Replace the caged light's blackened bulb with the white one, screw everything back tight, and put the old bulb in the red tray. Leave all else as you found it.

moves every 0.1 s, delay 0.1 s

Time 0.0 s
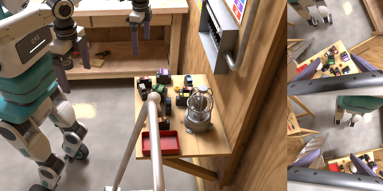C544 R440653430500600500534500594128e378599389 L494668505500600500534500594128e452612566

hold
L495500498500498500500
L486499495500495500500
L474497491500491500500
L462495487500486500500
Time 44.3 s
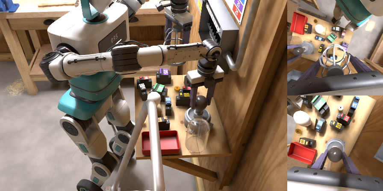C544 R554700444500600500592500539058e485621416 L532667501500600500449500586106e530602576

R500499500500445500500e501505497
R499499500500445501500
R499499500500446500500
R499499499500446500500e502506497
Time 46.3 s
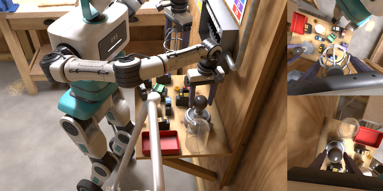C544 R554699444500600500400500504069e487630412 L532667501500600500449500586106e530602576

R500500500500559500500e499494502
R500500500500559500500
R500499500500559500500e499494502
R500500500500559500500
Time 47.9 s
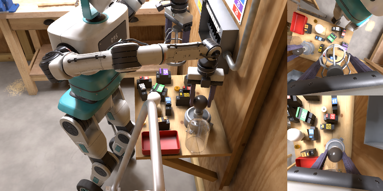C544 R554699444500600500599500488058e485620417 L532667501500600500449500586106e530602576

R500500500500496500500
R500500500500475500500
R500499500500452500500e501505496
R500499500500443500500
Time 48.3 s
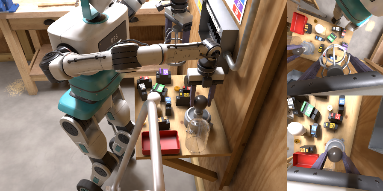C544 R554699444500600500597500525058e485621416 L532667501500600500449500586106e530602576

R500499500500442500500
R500499500500441500500e501507496
R500499500500441500500
R500499499500441500500e501505497
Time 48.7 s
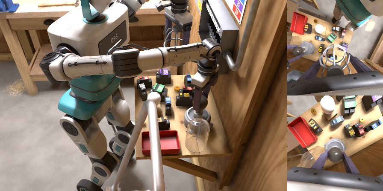C544 R554699444500600500551500586058e486623415 L532667501500600500449500586106e530602576

R500499499500441500500
R499499499500441500500
R500499499500441500500e501506498
R500499499500441500500
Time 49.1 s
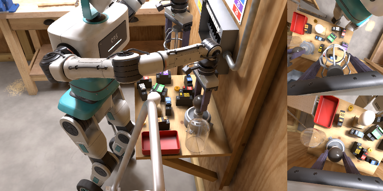C544 R554699444500600500464500593058e486627413 L532667501500600500449500586106e530602576

R500499499500442500500
R500499499500442500500e500504498
R500499499500441500500
R500499499500441500500
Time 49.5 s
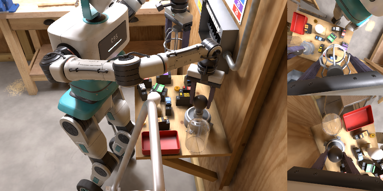C544 R554699444500600500405500531058e486629412 L532667501500600500449500586106e530602576

R500499498500445500511e500502499
R500499498500466500500
R500499498499488500500
R500500500
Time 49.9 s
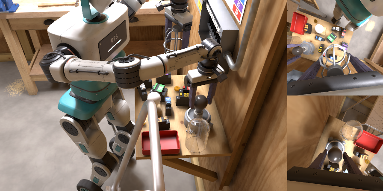C544 R554698444500600500405500468069e486630412 L532667501500600500449500586106e530602576

R500501501500504500500
R500501501500525500500
R500500501500548500500
R500500501500557500500e498495501
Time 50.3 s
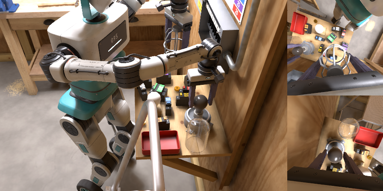C544 R554699444500600500400500493069e487630412 L532667501500600500449500586106e530602576

R500500500500558500500
R500499500500559500500e499492503
R500499500500559500500
R499500500500559500500
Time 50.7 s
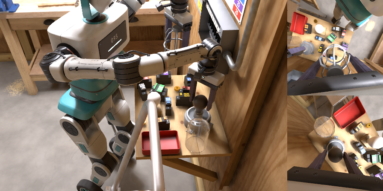C544 R554698444500600500441500581069e486627413 L532667501500600500449500586106e530602576

R499500500500559500500e499493502
R500500500500559500500
R500500500500559500500e499493504
R500500500500559500500
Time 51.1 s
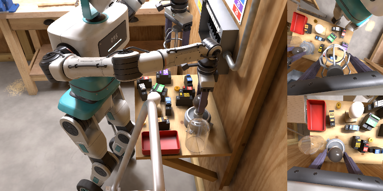C544 R554699444500600500526500596069e486625414 L532667501500600500449500586106e530602576

R500499500500558500500e499492504
R500500500500558500500
R500500500500559500500e499492505
R500500500500559500500
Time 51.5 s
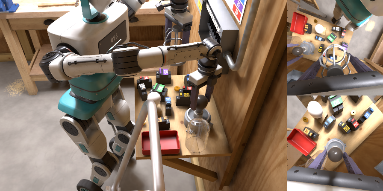C544 R554699444500600500592500540069e486621416 L532667501500600500449500586106e530602576

R500500500500555500479
R500500500500534500500e499495504
hold
R500500500500502499500
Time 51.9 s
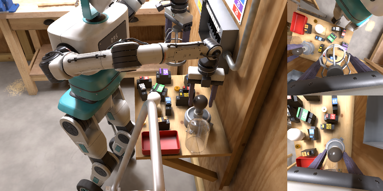C544 R554699444499600500599501488069e485620418 L532667501500600500449500586106e530602576

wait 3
R500500500500499500500
hold
hold
R500500500500475500500
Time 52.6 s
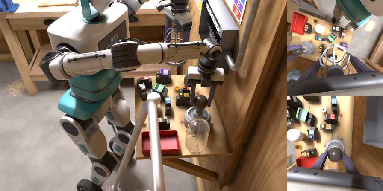C544 R554699444500600500599500488058e485619417 L532667501500600500449500586106e530602576

R500499500500450500500e501507495
R500499500500442500500
R500499500500442500500e501506496
R500499500501441500500
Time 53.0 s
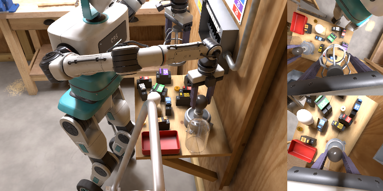C544 R554698444500600500583500555058e486622415 L532667501500600500449500586106e530602576

R500499500501441500500e501506496
R499499500500441500500
R499499500500441500500
R499499499500441500500e500506496
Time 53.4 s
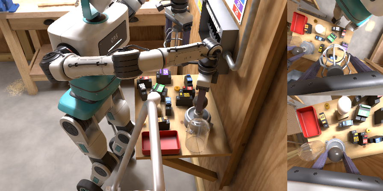C544 R555698444500600500509500600058e486626414 L532667501500600500449500586106e530602576

R499499499500441500500
R499499499500441500500e501504498
R499499499500442500500
R499499499500442500500
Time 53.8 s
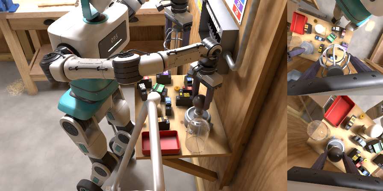C544 R555698444500600500436500576058e486627413 L532667501500600500449500586106e530602576

R499499498500441500500e501504498
R500499498500441500500
R500499498500445500511
R500499498499466500500
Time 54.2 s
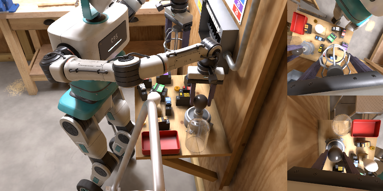C544 R554698445500600500400500498058e486630412 L532667501500600500449500586106e530602576

R500499498499488500500
hold
R500500501500505500500
R500501501500526500500e500495502
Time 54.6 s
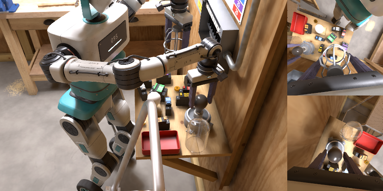C544 R554698444500600500406500467069e487631411 L532667501500600500449500586106e530602576

R500501500500547500500
R500500500500557500500e499494502
R500500500500559500500
R500499500500559500500e499494502
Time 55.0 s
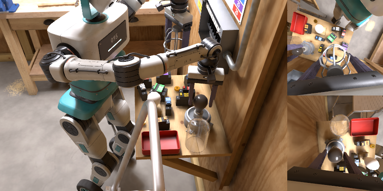C544 R554698444500600500404500526069e486629412 L532667501500600500449500586106e530602576

R500500500501558500500
R500500500500558500500e499493503
R500500500500559500500
R500499500500559500500e499493504
